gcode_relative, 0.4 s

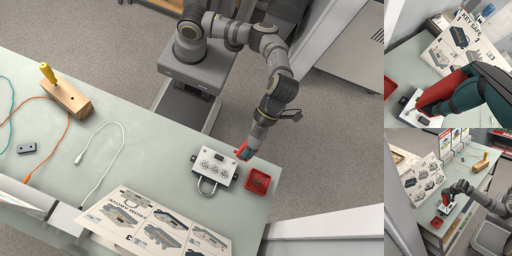R 446 342 219, 1 2 -100, 99 -13 1, 37, tips 11 15 107, 18 64 107, 3 65 108. Base. Camera 779 216 990, -39 -7 -92, -39 92 9

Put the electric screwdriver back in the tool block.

G91 G1 X1.6 Y-43.2 Z23.6 A-0.2 B-0.1 C-4.7 S21.6
M100 (thumb) -1.1 0.5 -0.3
